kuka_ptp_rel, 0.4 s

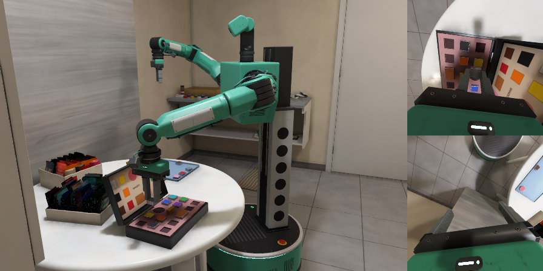R joints 140 63 -117 114 -63 98 -132, 468 -338 1107, 0 0 -100, 0 100 0, 110. L joints 99 66 -116 67 -79 75 45, 609 637 826, 0 0 -100, 73 -68 0, 25. Torso joints 551. Base. Camera 666 1563 1258, -23 -94 -25, -97 24 -1

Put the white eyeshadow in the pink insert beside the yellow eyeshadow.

R: PTP_REL {A1 0.12, A2 0.10, A3 0.04, A4 0.16, A5 0.03, A6 0.06, A7 0.09}
L: PTP_REL {A1 -6.75, A2 -7.25, A3 1.82, A4 -16.73, A5 5.36, A6 -1.15, A7 -7.22}
L: GRIP(20.3)
